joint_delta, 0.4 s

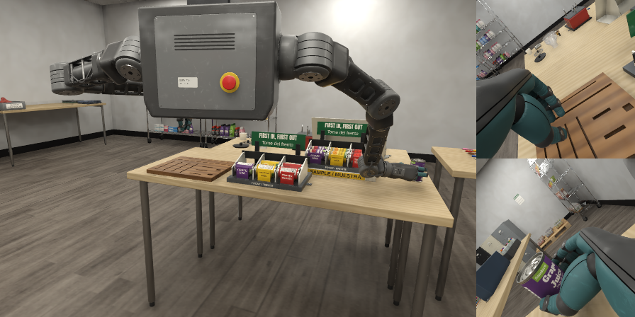R joints 67 45 -131 52 -156 75 46, 554 -699 76, 74 -64 -21, -65 -76 0, 46, tips 15 15 124, 23 76 125, 6 76 125, -10 42 56. L joints 46 77 -57 122 50 -51 42, 519 300 222, 10 -4 -99, -97 20 -10, 16, tips 15 -31 125, 24 -62 126, 6 -62 126, -10 -40 66. Torso joints 398. Base. Camera -834 -244 431, 95 21 -24, 21 -98 0

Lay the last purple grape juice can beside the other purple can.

R585555514651520573458485t505548482i498474493m500476491r500501500 L500501500500501500499500t500500500m500500500r500500500
